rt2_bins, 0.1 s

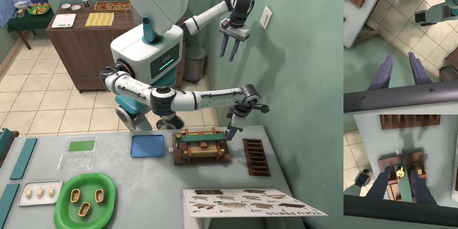R 556 -29 947, 0 0 -100, 40 -92 0, 50. L 340 240 1111, 0 0 -100, -100 2 0, 41. Base. Camera 635 -567 1712, -37 47 -80, 77 64 2

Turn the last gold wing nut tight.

0 128 128 127 128 128 128 236 128 128 128 128 128 128 173 128 128 128
